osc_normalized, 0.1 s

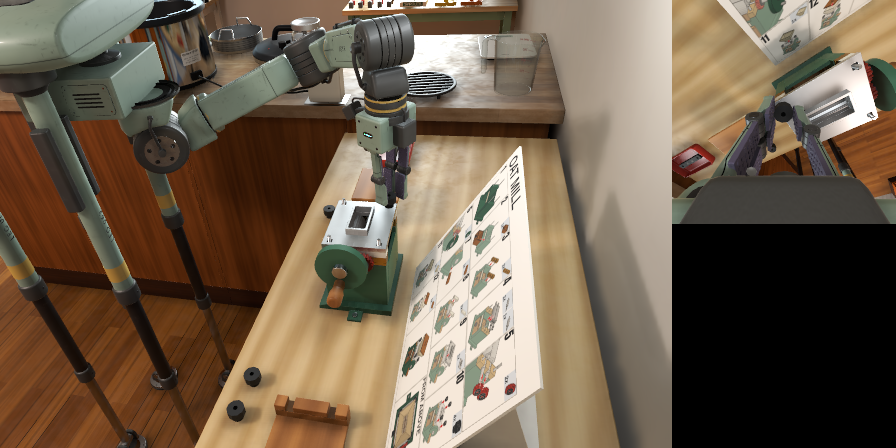R 711 -188 170, 0 0 -100, -62 -78 0, 23. Base. Camera 751 -908 645, -15 79 -60, 99 12 -9

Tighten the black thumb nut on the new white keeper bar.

[-0.002, 0.000, 0.000, 0.000, 0.001, -0.341, 0.77, 0.000, 0.000, 0.000]
